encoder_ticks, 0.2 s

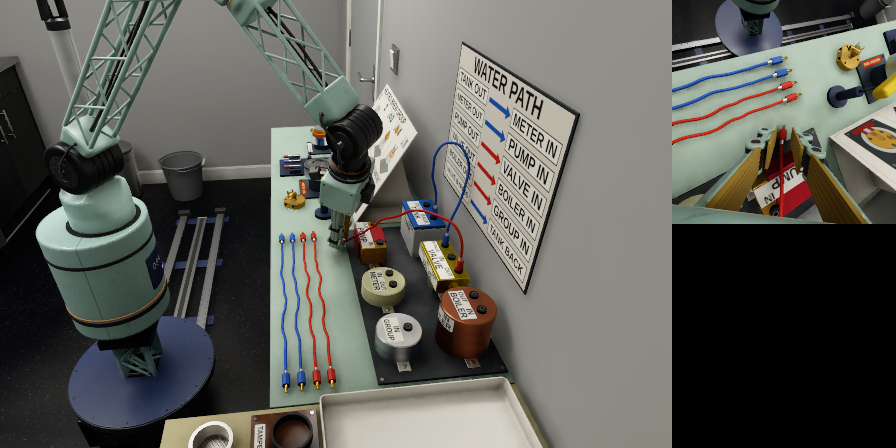R joints 28 34 105 20 54 -12, 675 -233 44, -4 33 -94, 50 82 27, 28. Torso joints 31. Camera 554 -1172 701, 10 83 -55, 99 -12 0
2363,2438,3242,2274,2662,1916,28,31

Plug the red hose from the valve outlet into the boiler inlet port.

2362,2439,3245,2276,2655,1914,28,31
